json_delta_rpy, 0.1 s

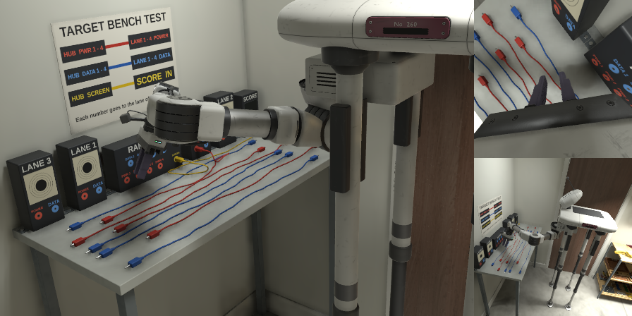R 734 172 935, 19 40 -90, 90 -43 0, 25. Base. Camera -333 999 1450, 61 -71 -35, -77 -63 -7

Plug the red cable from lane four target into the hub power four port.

{"arm": {"position": {"x": -1.9, "y": 21.8, "z": -4.7}, "rotation": {"roll": 0.1, "pitch": 0.2, "yaw": 4.2}}}
